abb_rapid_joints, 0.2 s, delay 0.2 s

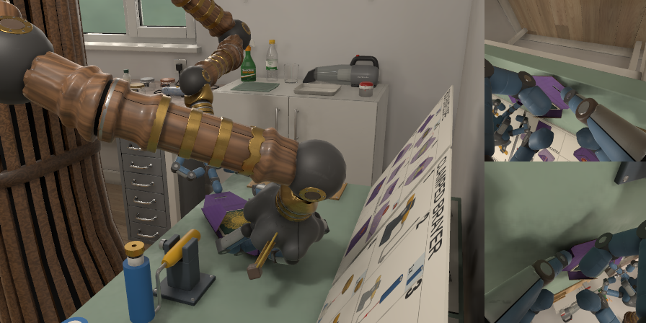R joints 33 67 -99 59 112 -85 -115, 669 -143 23, -47 43 -77, -57 52 64, 15, tips 0 -1 179, 34 0 133, 0 34 132, -34 0 132. L joints 76 59 -141 136 5 -54 46, 435 72 24, 47 -43 -77, -56 52 -64, 20, tips 0 5 181, 34 0 132, 0 -34 132, -34 0 132. Torso joints 416. Base. Camera 1005 -827 475, -46 82 -35, 88 48 -2
T_ROB_R: MoveAbsJ [32.9,66.9,-99.4,59.2,111.6,-84.9,-114.6], vmax, fine, tool0;
T_ROB_R: g_MoveTo 15.2;
T_ROB_R: Set_thumb [0.0,-0.8,179.5];
T_ROB_R: Set_index [34.3,0.3,132.5];
T_ROB_R: Set_middle [-0.3,34.0,131.9];
T_ROB_R: Set_ring [-34.3,0.0,132.3];
T_ROB_L: MoveAbsJ [76.0,58.7,-141.5,136.1,4.7,-54.1,45.7], vmax, fine, tool0;
T_ROB_L: g_MoveTo 19.6;
T_ROB_L: Set_thumb [0.0,4.7,181.5];
T_ROB_L: Set_index [34.3,-0.2,132.1];
T_ROB_L: Set_middle [0.1,-34.5,132.1];
T_ROB_L: Set_ring [-34.0,-0.1,132.3];
Set_torso [416.2];
Set_base [0.0,0.0,0.0];

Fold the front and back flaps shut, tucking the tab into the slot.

T_ROB_R: MoveAbsJ [32.5,66.5,-98.5,57.7,113.0,-86.6,-115.5], vmax, fine, tool0;
T_ROB_R: g_MoveTo 14.1;
T_ROB_R: Set_thumb [0.0,0.3,178.3];
T_ROB_R: Set_index [34.4,0.3,132.4];
T_ROB_R: Set_middle [0.5,33.8,132.6];
T_ROB_R: Set_ring [-34.4,0.0,132.5];
T_ROB_L: MoveAbsJ [77.5,58.7,-142.1,136.6,2.7,-52.3,45.8], vmax, fine, tool0;
T_ROB_L: g_MoveTo 4.7;
T_ROB_L: Set_thumb [0.0,-0.6,178.0];
T_ROB_L: Set_index [34.4,-0.2,132.0];
T_ROB_L: Set_middle [0.2,-34.6,132.0];
T_ROB_L: Set_ring [-34.1,0.0,132.2];
